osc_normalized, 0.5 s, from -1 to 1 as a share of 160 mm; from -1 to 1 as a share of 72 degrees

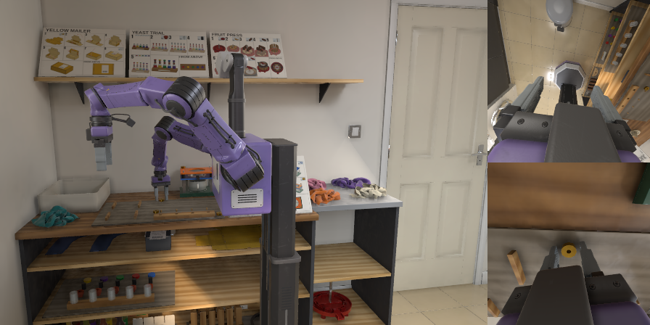R 358 -662 878, -1 0 -100, -98 -22 0, 42. L 499 97 1207, 0 0 -100, 0 -100 0, 94. Base. Camera 273 1319 1417, -18 -97 -17, -98 18 0

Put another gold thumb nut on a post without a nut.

[-0.002, -0.001, -0.008, 0.000, 0.000, 0.000, 0.10, 0.000, 0.000, 0.000, 0.000, 0.000, 0.000, -1.00, 0.000, 0.000, 0.000]
